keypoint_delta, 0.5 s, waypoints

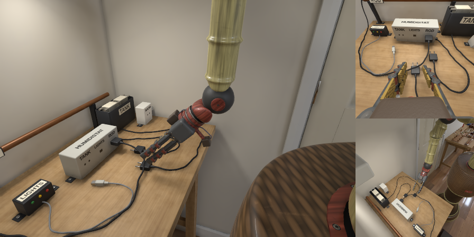R -89 394 546, -69 71 16, 23 0 97, 47. Camera 470, -1 45 89, 100 2 0

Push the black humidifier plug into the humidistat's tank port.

R504528500500501501501501501
